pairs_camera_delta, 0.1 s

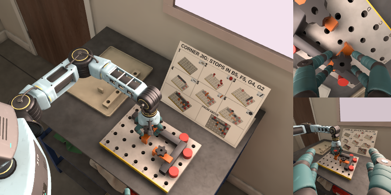R 9 289 868, 16 -70 69, 99 15 -8, 112, tips 19 -66 131, 19 66 131, -19 66 131, -19 -66 131. L 8 132 1260, -1 59 81, -100 4 -4, 40, tips 18 28 131, 19 -28 131, -19 -28 131, -19 28 131. Base. Camera 1192, 0 -59 -81

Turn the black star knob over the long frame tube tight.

R: position x=+0 y=+0 z=+0 rotation rx=+0.0 ry=+0.1 rz=+0.0 | L: position x=+0 y=+0 z=+0 rotation rx=+0.4 ry=-18.9 rz=-25.9 grip=-1 thumb thumb_x=+0 thumb_y=-1 thumb_z=+0 index index_x=+0 index_y=-1 index_z=+0 middle middle_x=+0 middle_y=+0 middle_z=-1 ring ring_x=+0 ring_y=+0 ring_z=+0
